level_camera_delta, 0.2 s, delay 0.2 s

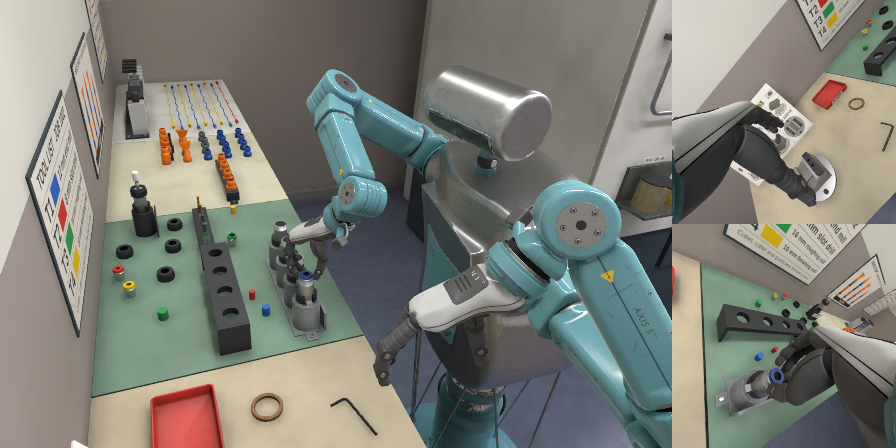R -37 608 805, 0 100 0, -88 0 47, 30, tips 15 25 124, 24 69 125, 7 71 125. L 128 423 394, 0 100 0, 99 0 17, 96, tips 15 12 123, 21 -106 124, 4 -106 125. Base. Camera 1604, 2 52 85, 100 -4 0

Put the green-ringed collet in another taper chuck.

R469472542500499500501t500500500i500501500m500499500 L500500500 B500500500
